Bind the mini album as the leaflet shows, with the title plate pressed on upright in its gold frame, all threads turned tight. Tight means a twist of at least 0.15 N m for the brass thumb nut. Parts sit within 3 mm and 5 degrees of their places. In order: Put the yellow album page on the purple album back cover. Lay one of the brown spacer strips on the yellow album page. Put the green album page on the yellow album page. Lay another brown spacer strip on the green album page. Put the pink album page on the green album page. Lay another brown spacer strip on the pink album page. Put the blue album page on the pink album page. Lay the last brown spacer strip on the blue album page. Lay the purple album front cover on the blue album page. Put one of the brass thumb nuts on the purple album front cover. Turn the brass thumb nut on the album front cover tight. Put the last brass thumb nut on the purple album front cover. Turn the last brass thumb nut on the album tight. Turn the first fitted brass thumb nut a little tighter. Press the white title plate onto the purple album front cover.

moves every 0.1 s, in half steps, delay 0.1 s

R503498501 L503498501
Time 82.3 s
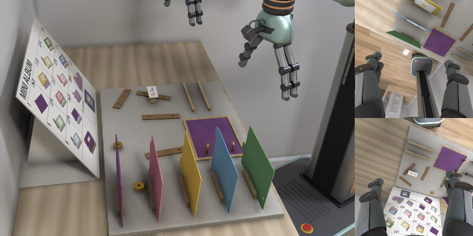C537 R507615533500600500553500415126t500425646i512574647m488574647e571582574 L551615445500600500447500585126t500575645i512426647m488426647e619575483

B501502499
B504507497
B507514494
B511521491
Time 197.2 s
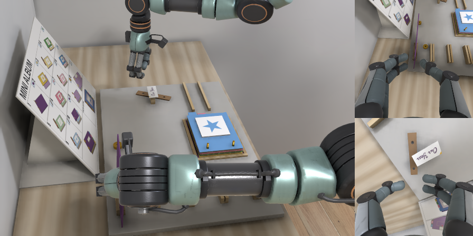C537 R479667535500600500472500404032t500475629i512524631m488524631e556599516 L479648396479570568597508522024t500521645i512480647m488480647e571604364

R502502499e494502496 L504504498e495502498
R502516499e494516496 L504518498e495516498
R504532498e496532495 L504532498e495530498
R504540498e496538495 L502542499e495536498
R504538498e496538495 L502540499e495536498
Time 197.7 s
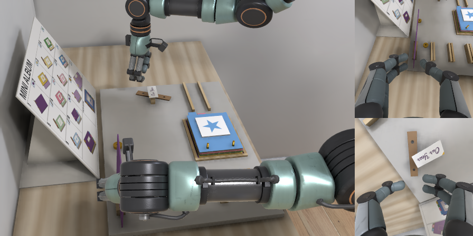C537 R479671535500600500472500404032t500475629i512524631m488524631e556603516 L479652396479570568597508522024t500521645i512480647m488480647e571608364

R504526498e496534497 L504528498e495532498
R504510498e496516497 Le496516497
hold
hold
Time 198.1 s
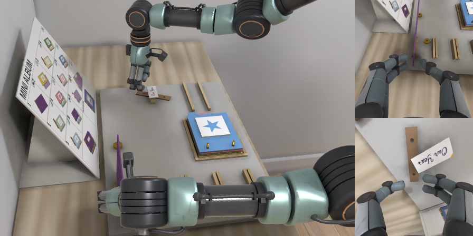C537 R478678535500600500472500404032t500475629i512524631m488524631e556610516 L479659396479570568597508522024t500521645i512480647m488480647e571615364

hold
hold
hold
hold
hold
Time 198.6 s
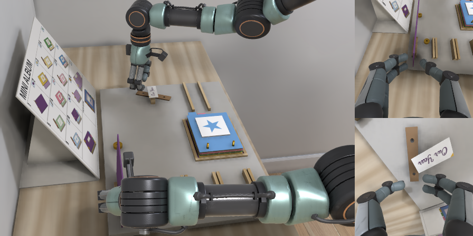C537 R478678535500600500472500404032t500475629i512524631m488524631e556610516 L479659396479570568597508522024t500521645i512480647m488480647e571615364

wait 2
R503512496 L501512511500500504500
R500528496 L498526523499500507500
R501532497 L496530529
R501526497 L493528528499500503500
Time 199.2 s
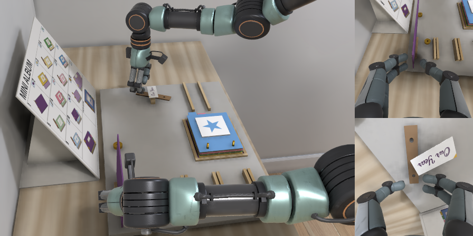C537 R478681535500600500472500404032t500475629i512524631m488524631e555610515 L479662398477570568597511522024t500521645i512480647m488480647e572615365

R504520498 L495522522
R504512498 L499516516
L501506506
hold
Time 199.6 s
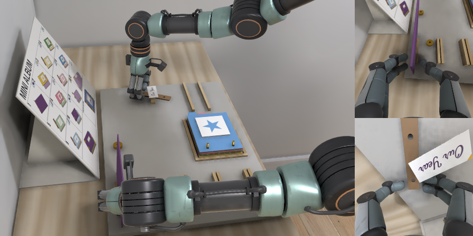C537 R478687535500600500472500404032t500475629i512524630m488524630e553609513 L477667404476570567597512522024t500521645i512480647m488480647e570613368

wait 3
Rt500503500i500497500m500497500 Lt500497500i500503500m500503500
Rt500504500i500495500m500495500 Lt500495500i500505500m500505500
R504500498t500504500
Rt500504500i500495500m500495500 Lt500495500i500505500m500505500
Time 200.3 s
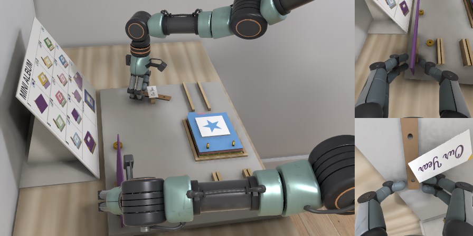C537 R478687535500600500472500404028t500476629i512522630m488522630e553609513 L477668404476570567597512522019t500519645i512482647m488482647e570613368

Ri500495500m500495500 Lt500495500i500505500m500505500
Rt500503500 Lt500495500i500505500m500505500
Rt500503500i500495500m500495500 Lt500495500i500505500m500505500
Rt500504500i500496500m500495500 Lt500495500i500505500m500505500
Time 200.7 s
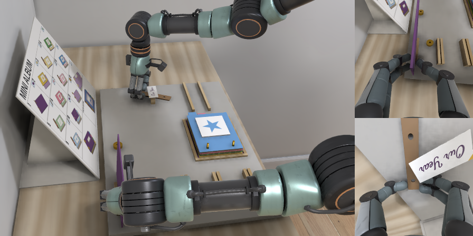C537 R478687535500600500472500404020t500479629i512516630m488517630e553608513 L477668404476570567597512522008t500513645i512488647m488488647e570613368

Rt500499500i500495500 Lt500495500i500505500m500505500
Rt500501500i500499500m500500499 Lt500495500i500505500m500505500
Rt500503498i500499499m500499499 Lt500497498i500503498m500503498
Lt500488493i500509495m500509495
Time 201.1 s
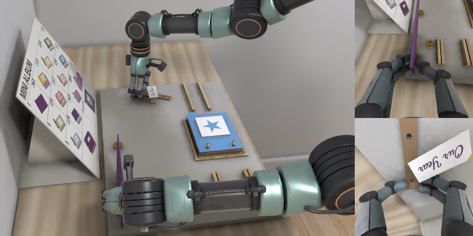C537 R478687535500600500472500404018t500479629i512514631m488514630e553608513 L477668404476570567597512522000t500509646i512492647m488492648e570613368

Rt500505498i500498499m500498499 Lt500480488i500515492m500515492
Rt500504499 Lt500478487i500517491m500517491
hold
R504494498 Lt500480489
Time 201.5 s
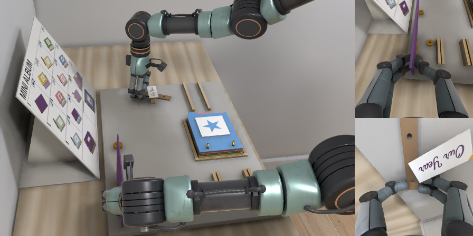C537 R478687535500600500472500404017t500480629i512514630m488514630e553608513 L477668404476570567597512522000t500507644i512493646m488493646e570613368

R503486501
R502482513
R499476525t500504498i500496499m500497499
R498474532
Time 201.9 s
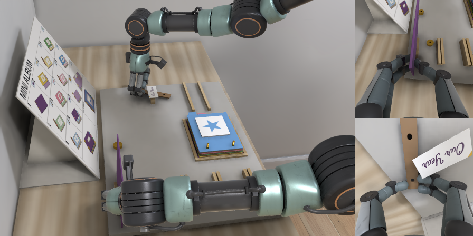C537 R478685536500600500472500404016t500481629i512514630m488514630e553608514 L477668404476570567597512522000t500507644i512493646m488493646e570613368

R497472535t500505498i500495498m500496499
R498478528t500506498m500495499
R500482518t500507497i500494497m500495498
R502488508
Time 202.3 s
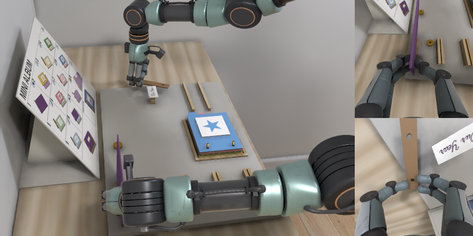C537 R477680544500600500472500404016t500481630i512514631m488514631e549602516 L477668404476570567597512522000t500507644i512493646m488493646e570613368

Rt500508496m500494497
hold
hold
R505492497 L504494498
R505480497e496480497 L504482498e495478498
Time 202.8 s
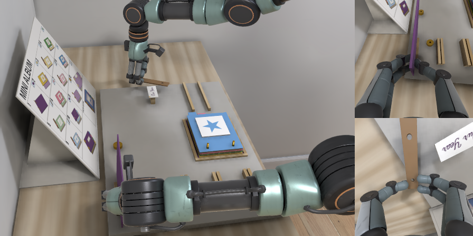C537 R476679545500600500472500404016t500481630i512514631m488514631e549601516 L477668404476570567597512522000t500507644i512493646m488493646e570613368

R504464498e494460496 L504464500e495460498
R505454497e494452496 L504452498e495450498
R507454497e494452496 L505456497e495450498
R505462497e494458496 L504464498e494458496
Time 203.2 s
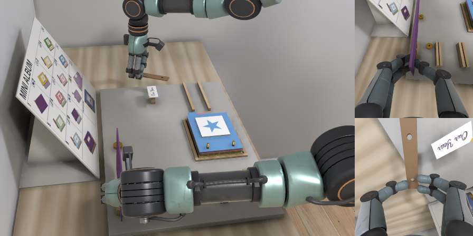C537 R476674545500600500472500404016t500481630i512514631m488514631e549595517 L477663404476570567597512522000t500507644i512493646m488493646e570607368

Re493476495 L502480499e495476498
R503494496
hold
hold
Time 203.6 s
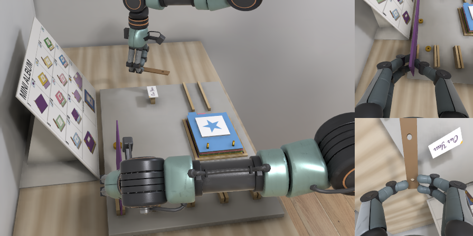C537 R476669545500600500472500404016t500481630i512514631m488514631e549590516 L477657404476570567597512522000t500507644i512493646m488493646e570602368

hold
R520496486500514500500 L506496499
R533496471500530500500
R547498459500540500500
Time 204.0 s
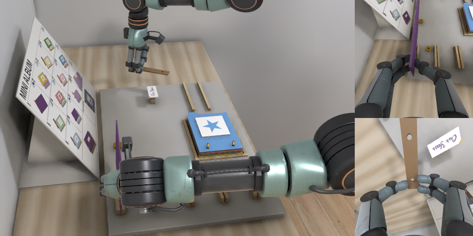C537 R477669544500600500468500405016t500481630i512514631m488514631e551593517 L477657404476570567597512522000t500507644i512493646m488493646e570603368

R552498452500548500500
R560500444498556501500
R564496440498562501500
R572494434497570499500
